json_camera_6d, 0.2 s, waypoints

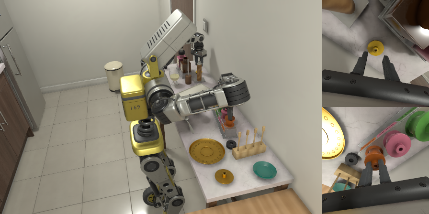R 354 45 1287, 21 82 53, 34 -57 75, 16. L 286 -321 1893, 10 80 59, -63 -41 66, 36. Base. Camera 923, -8 -81 -58
{"right": {"position": [0.354, 0.045, 1.287], "rotation": [-0.917, -0.018, 0.399, 0.338, -0.569, 0.750], "gripper": 0.016}, "left": {"position": [0.286, -0.321, 1.893], "rotation": [-0.767, 0.444, -0.464, -0.634, -0.406, 0.659], "gripper": 0.036}, "base": [0.000, 0.000, 0.000]}

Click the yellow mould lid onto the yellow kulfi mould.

{"right": {"position": [0.352, 0.038, 1.281], "rotation": [-0.917, -0.019, 0.398, 0.338, -0.566, 0.752], "gripper": 0.000}, "left": {"position": [0.287, -0.321, 1.892], "rotation": [-0.767, 0.444, -0.463, -0.634, -0.406, 0.659], "gripper": 0.036}, "base": [0.000, 0.000, 0.000]}
